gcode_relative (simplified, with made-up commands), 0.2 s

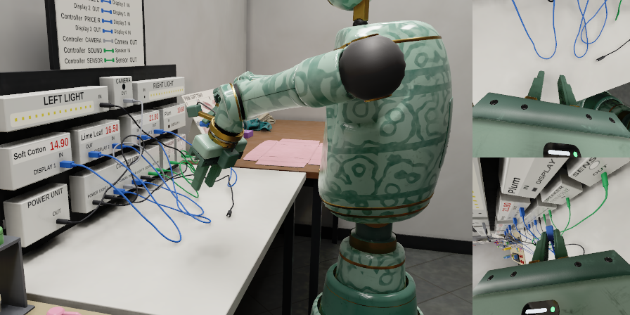R 565 -233 198, 51 63 -59, 0 -69 -72, 12. L 365 353 158, 44 -25 -86, -49 -87 0, 28. Base. Camera 36 1252 425, 27 -94 -22, -96 -27 0

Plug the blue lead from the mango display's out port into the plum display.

T1 G91 G1 X7.4 Y8.7 Z6.8 A8.2 B0.2 C0.2 S0.4
